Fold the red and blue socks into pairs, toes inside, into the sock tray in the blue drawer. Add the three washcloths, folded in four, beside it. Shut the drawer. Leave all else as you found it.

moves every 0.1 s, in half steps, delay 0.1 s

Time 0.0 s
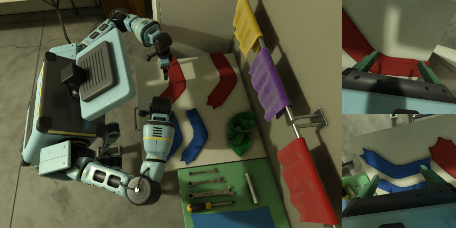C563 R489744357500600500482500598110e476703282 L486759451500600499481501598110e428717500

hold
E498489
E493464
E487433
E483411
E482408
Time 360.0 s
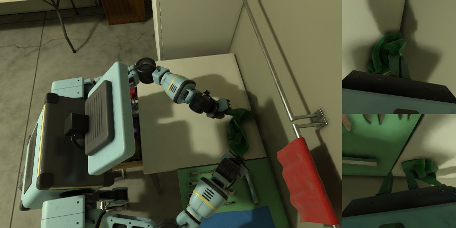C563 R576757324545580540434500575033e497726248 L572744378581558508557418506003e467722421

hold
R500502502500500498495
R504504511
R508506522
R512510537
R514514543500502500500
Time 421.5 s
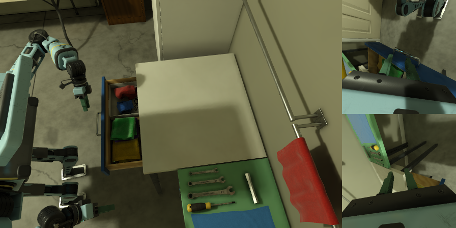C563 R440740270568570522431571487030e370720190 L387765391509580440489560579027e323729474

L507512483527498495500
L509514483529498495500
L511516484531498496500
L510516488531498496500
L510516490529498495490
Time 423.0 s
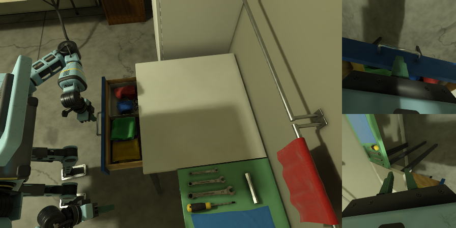C563 R440740270568570522431571487030e370720190 L394781383520598500486503599000e363733457

L502508500504500499500
hold
L500500500
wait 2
L502502500
L506506501
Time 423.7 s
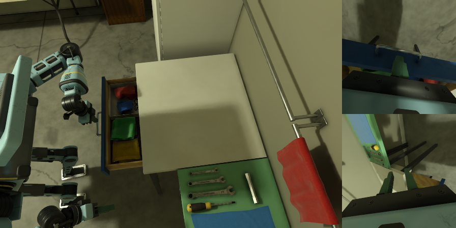C563 R440740270568570522431571487030e370720190 L395783383520598503486500599000e364734456

L508508501
L512508502
L514506503
L516506501
L518504501500500498500
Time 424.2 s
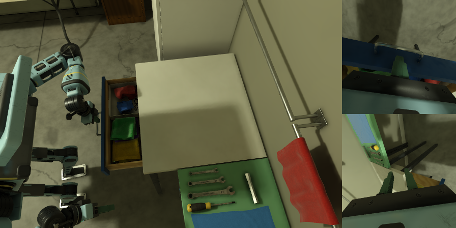C563 R440740270568570522431571487030e369720190 L397785383520598503486500599000e364735456

L520502504501500496500
L520500504501500494500
L524500504
L528500505499500494500
L530500505
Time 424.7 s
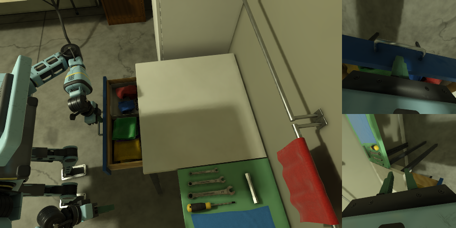C563 R440740270568570522431571487030e369720190 L403786384523597503486500599000e365736455

L530500503501498494500
L532500504
L532500504501500494500e507492495
L534500504501500494500
L536500504501500494500
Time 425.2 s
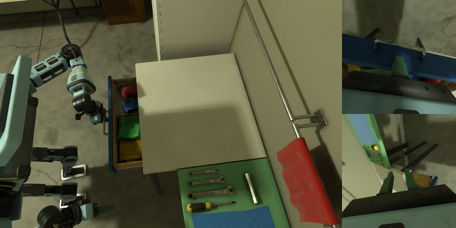C563 R440740270568570522431571487030e370720190 L410786385527596504486500599000e366735454

L538500505501500494500
L540498505499500494500
L542498506499500494500
L542498506501500494500
L542498506501500494500
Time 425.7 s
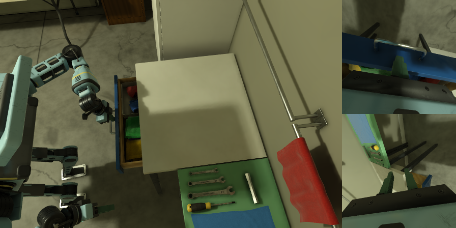C563 R440740270568570522431571487030e370720190 L419786386531595504485500599000e367735453

L536498504
L526498505501500496500
L514498503
hold
hold
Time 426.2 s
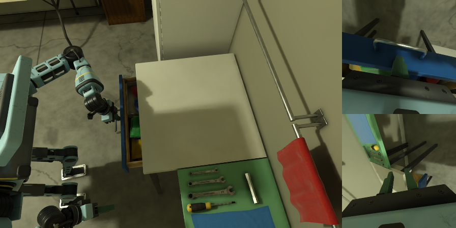C563 R440740270568570522431571487030e370720190 L425786387533594505486500599000e369736452

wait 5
L510498502501500496500
L516498501
L526498503501500492500
L532498504500500490500e502496498
L534498504500500490500e505494497
L534496504502500490500
